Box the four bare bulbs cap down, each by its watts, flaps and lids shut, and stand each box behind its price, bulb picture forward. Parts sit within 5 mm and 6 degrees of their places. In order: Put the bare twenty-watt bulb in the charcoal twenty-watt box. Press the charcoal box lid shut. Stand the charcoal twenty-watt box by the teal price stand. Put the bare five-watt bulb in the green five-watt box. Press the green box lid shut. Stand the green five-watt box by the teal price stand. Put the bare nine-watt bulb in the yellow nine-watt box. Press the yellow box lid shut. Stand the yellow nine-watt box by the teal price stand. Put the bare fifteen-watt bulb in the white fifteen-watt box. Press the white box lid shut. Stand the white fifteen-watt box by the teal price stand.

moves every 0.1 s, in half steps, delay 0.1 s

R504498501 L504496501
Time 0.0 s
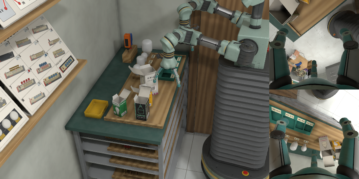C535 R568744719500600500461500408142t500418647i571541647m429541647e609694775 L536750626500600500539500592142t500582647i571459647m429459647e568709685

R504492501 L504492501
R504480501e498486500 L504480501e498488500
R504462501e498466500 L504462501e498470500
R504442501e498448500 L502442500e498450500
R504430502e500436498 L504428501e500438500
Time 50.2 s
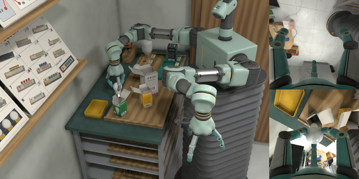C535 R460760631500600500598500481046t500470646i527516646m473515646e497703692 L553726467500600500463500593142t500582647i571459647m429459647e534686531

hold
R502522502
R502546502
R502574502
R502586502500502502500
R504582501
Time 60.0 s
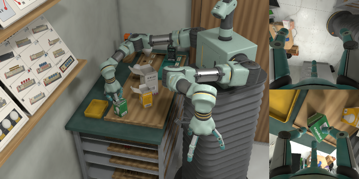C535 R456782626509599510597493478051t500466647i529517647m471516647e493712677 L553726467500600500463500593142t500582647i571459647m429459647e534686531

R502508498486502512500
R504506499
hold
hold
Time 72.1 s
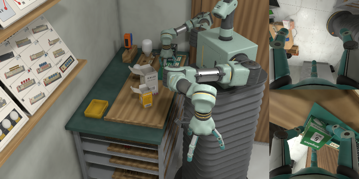C535 R540790729500600501528499596073t500459646i540524647m460523647e607711742 L553726467500600500463500593142t500582647i571459647m429459647e534686531

Ri499499500
R502494500
R502478500
R502456498e504486501
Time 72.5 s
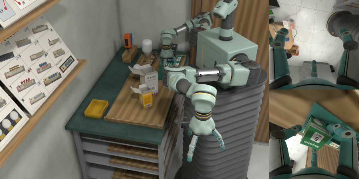C535 R540790729500600501528499596079t500453646i542524647m459524647e607711742 L553726467500600500463500593142t500582647i571459647m429459647e534686531

R502430498
R502414498
R504416499
R502430498
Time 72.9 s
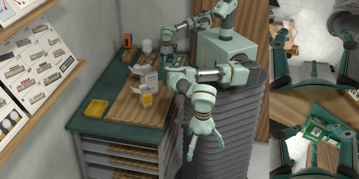C535 R540781729500600501528499596078t500453646i541524647m459524647e608707742 L553726467500600500463500593142t500582647i571459647m429459647e534686531

R502456498e498482502
Re498496500
hold
hold
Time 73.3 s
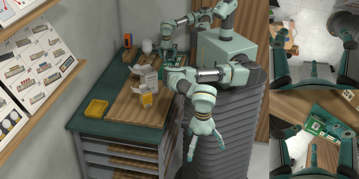C535 R540773729500600501528499596078t500453646i541524647m459524647e609703742 L553726467500600500463500593142t500582647i571459647m429459647e534686531

hold
hold
B496497500
B486491500
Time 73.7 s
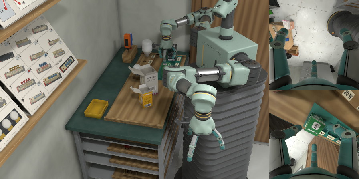C535 R540772729500600501528499596078t500453646i541524647m459524647e609703742 L553726467500600500463500593142t500582647i571459647m429459647e534686531

B473482499
B462474498
B454468498
B452466498
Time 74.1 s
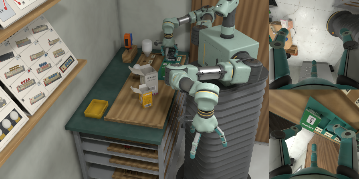C535 R546772736500600502528498596078t500453646i541524647m459524647e617703751 L558727475500600501463499593142t500582647i571459647m429459647e540685541

B454469499
B462474499
B474482499
B488492499
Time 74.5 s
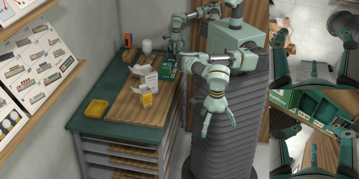C535 R561773759499600500529500596078t500453646i541524647m459524647e628703770 L572725498500600499464501593142t500582647i571459647m429459647e552686560

hold
hold
hold
hold
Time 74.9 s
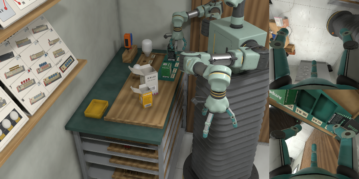C535 R562772759500600501528499596078t500453646i541524647m459524647e631703773 L573727498500600500464500593142t500582647i571459647m429459647e555686562

hold
hold
hold
hold
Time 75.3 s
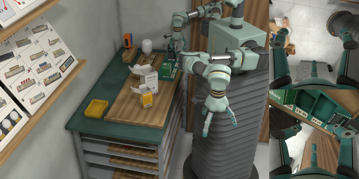C535 R563772761500600501529500596078t500453646i541524647m459524647e631703773 L573726499500600500464500593142t500582647i571459647m429459647e554686563

hold
R479490489500508500500 L501500496
R454486484500516500500i499499500m501500500
R413488473500530500500t500504500i494497499m506497499e396516525
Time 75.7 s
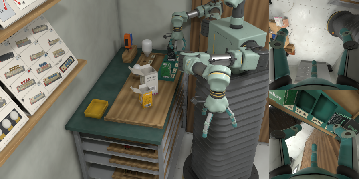C535 R562772760500600501529499596078t500453646i541524647m459524647e630703773 L573726498500600500464500593142t500582647i571459647m429459647e554686563

R380494463500542500500t500502501i498499500m502499500e356526524 L504496502
R355502451500550500500t500504500i496498500m504497500e330526519
R344504446500554500500t500501500i499499500m501499500e322518508
R340508443500554500500i500500501m500500501e315508493
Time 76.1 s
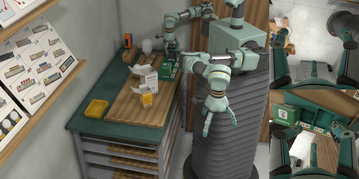C535 R545771755500600500548500588072t500456647i538522646m462522646e611706777 L573726499500600500464500593142t500582647i571459647m429459647e554686563

R342510444500554502500i501500500
R342508444500556502500i501500500
R344510446502556502500i499499499m501499499
R346512446502554502500t500504500i494497499m506496499
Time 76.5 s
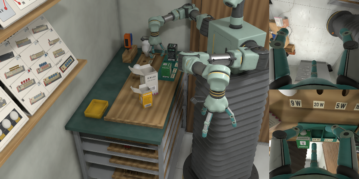C535 R519774746501600500572499570071t500457646i538522647m462522647e583706775 L572726499500600500464500593142t500582647i571459647m429459647e554686563

R351516449500552502500t500500501i499500500m501500499
R377518456500542502500t500501500
R408520466500532502500t500499500m498501500
R448514479500520502500
